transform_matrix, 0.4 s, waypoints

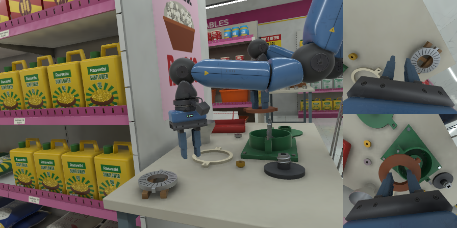R 340 -53 1001, 0 0 -100, -81 58 0, 38. L 490 350 932, -1 0 -100, 79 62 -1, 27. Base. Camera 246 954 1140, 43 -89 -14, -90 -42 -9
right matrix: -0.584 -0.812 0.000 0.340 -0.812 0.584 0.002 -0.053 -0.001 0.001 -1.000 1.001; gripper: 0.038
left matrix: -0.619 0.785 -0.008 0.490 0.785 0.619 -0.004 0.350 0.002 -0.009 -1.000 0.932; gripper: 0.027
base: 0.000 0.000 0.000

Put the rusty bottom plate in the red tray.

right matrix: -0.649 -0.761 -0.002 0.397 -0.761 0.649 -0.002 -0.138 0.003 0.000 -1.000 0.983; gripper: 0.050
left matrix: -0.510 0.860 0.000 0.568 0.860 0.510 0.003 0.395 0.003 0.002 -1.000 0.919
